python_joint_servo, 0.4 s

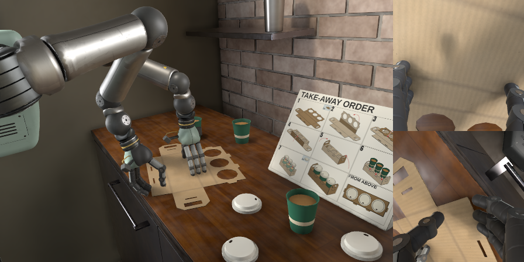R joints 104 -7 -131 115 -66 -10 72, 407 -71 933, 26 -27 -93, -67 64 -37, 40, tips 0 -30 145, 23 27 146, 0 28 146, -23 34 148. L joints 90 -1 -121 59 -62 15 52, 605 12 916, 1 -1 -100, 22 97 -1, 126, tips 0 76 145, 23 -74 147, 0 -74 147, -23 -74 147. Torso joints 843. Base. Camera 47 -909 1452, 51 78 -36, 82 -57 -8
right.servo_j([1.816, -0.120, -2.290, 2.011, -1.157, -0.181, 1.255])
right.gripper.move(0.040)
right.move_thumb(0.000, -0.030, 0.145)
right.move_index(0.023, 0.027, 0.146)
right.move_middle(0.000, 0.028, 0.146)
right.move_ring(-0.023, 0.034, 0.148)
left.servo_j([1.572, -0.023, -2.120, 1.033, -1.074, 0.269, 0.902])
left.gripper.move(0.126)
left.move_thumb(0.000, 0.076, 0.145)
left.move_index(0.023, -0.074, 0.147)
left.move_middle(0.000, -0.074, 0.147)
left.move_ring(-0.023, -0.074, 0.147)
torso.move(0.843)
base.move(0.000, 0.000, 0.000)

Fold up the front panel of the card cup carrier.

right.servo_j([1.838, -0.107, -2.278, 2.013, -1.169, -0.168, 1.254])
right.move_index(0.023, 0.028, 0.146)
right.move_middle(0.000, 0.029, 0.147)
right.move_ring(-0.023, 0.015, 0.143)
left.servo_j([1.552, -0.036, -2.135, 1.014, -1.066, 0.265, 0.895])
left.gripper.move(0.117)
left.move_thumb(0.000, 0.066, 0.148)
left.move_index(0.023, -0.066, 0.149)
left.move_middle(0.000, -0.070, 0.148)
left.move_ring(-0.023, -0.071, 0.148)
